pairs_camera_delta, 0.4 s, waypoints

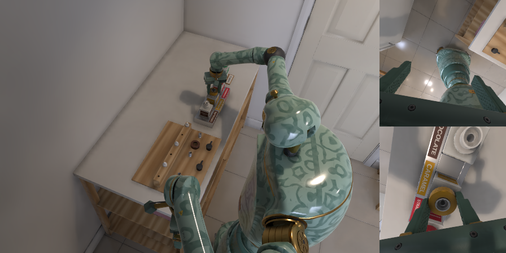R 129 -193 1666, -4 63 78, -98 12 -14, 46. L -23 288 905, -3 63 78, 15 -76 63, 110. Base. Camera 1292, 3 -63 -77

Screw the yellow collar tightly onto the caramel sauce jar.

R: position x=+0 y=+2 z=+2 rotation rx=-1.9 ry=+32.0 rz=+39.5 grip=-6 | L: position x=+0 y=+0 z=+0 | base forward=+0 left=+0 turn_left=+0.0
